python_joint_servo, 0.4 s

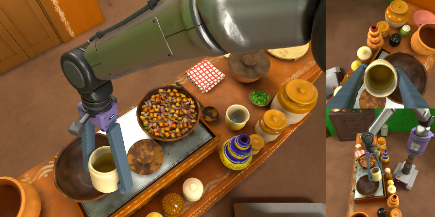R joints 21 52 76 23 53 85, 879 -195 301, 15 27 -95, 86 -50 -1, 110. Torso joints 382. Camera 651 -5 1044, 7 -49 -87, -100 -1 -7
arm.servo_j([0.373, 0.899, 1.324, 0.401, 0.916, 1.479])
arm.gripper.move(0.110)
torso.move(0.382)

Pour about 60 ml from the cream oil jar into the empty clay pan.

arm.servo_j([0.377, 1.017, 1.096, 0.535, 0.996, 1.497])
arm.gripper.move(0.100)
